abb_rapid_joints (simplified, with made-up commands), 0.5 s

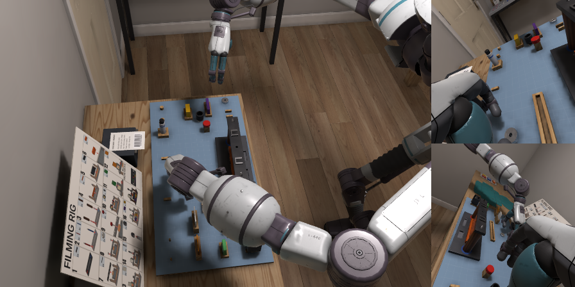R joints 88 70 -53 108 113 -60 -42, 665 -283 186, 8 19 -98, 33 92 21, 48, tips 21 24 153, 33 93 155, 9 93 155. L joints 109 37 -88 82 101 -52 -33, 829 64 47, 0 0 -100, -33 94 0, 24, tips 24 -27 133, 25 -89 135, 9 -54 93. Torso joints 410. Base. Camera 828 760 1167, -9 -60 -79, -99 13 1
T_ROB_R: MoveAbsJ [87.6,70.5,-52.8,108.5,112.8,-60.3,-42.1], v10, fine, tool0;
T_ROB_R: g_MoveTo 48.2;
T_ROB_R: Set_thumb [21.2,24.0,153.2];
T_ROB_R: Set_index [33.4,92.7,155.1];
T_ROB_R: Set_middle [8.5,92.6,154.5];
T_ROB_L: MoveAbsJ [108.7,36.5,-88.0,81.6,101.2,-51.8,-32.8], v10, fine, tool0;
T_ROB_L: g_MoveTo 24.3;
T_ROB_L: Set_thumb [24.0,-27.0,133.3];
T_ROB_L: Set_index [24.9,-89.5,135.3];
T_ROB_L: Set_middle [8.8,-53.9,93.0];
Set_torso [409.8];
Set_base [0.0,0.0,0.0];

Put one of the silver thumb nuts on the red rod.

T_ROB_R: MoveAbsJ [88.4,70.3,-53.7,105.8,116.6,-63.0,-47.3], v30, fine, tool0;
T_ROB_R: g_MoveTo 48.6;
T_ROB_R: Set_thumb [21.3,24.0,153.2];
T_ROB_R: Set_index [33.4,92.5,155.0];
T_ROB_R: Set_middle [8.5,93.1,154.5];
T_ROB_L: g_MoveTo 24.8;
T_ROB_L: Set_thumb [24.0,-26.7,133.3];
T_ROB_L: Set_index [24.6,-89.1,135.1];
T_ROB_L: Set_middle [8.8,-53.9,93.1];
Set_base [0.1,0.0,0.0];
